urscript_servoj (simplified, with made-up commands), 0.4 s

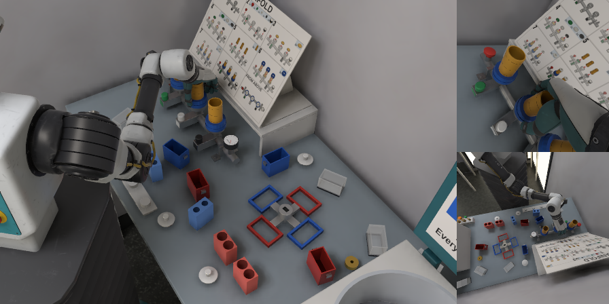R joints 32 -4 73 -18 -71 22, 609 -231 115, -1 0 -100, 94 -35 -1, 64, tips 15 8 124, 21 86 125, 4 86 125, -12 86 121, -28 88 109. Torso joints 424. Base. Camera -555 -525 1186, 66 11 -74, 17 -99 0
servoj([0.5532, -0.0779, 1.2775, -0.3090, -1.2381, 0.3899])
rq_move(86)
set_thumb([0.015, 0.008, 0.124])
set_index([0.021, 0.086, 0.125])
set_middle([0.004, 0.086, 0.125])
set_ring([-0.012, 0.086, 0.121])
set_little([-0.028, 0.088, 0.109])
set_torso([0.424])
set_base([0.000, 0.000, 0.0000])

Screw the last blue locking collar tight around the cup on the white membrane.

servoj([0.6013, 0.1013, 1.2966, 0.3677, -1.3251, -0.4558])
set_middle([0.004, 0.087, 0.125])
set_ring([-0.012, 0.086, 0.122])
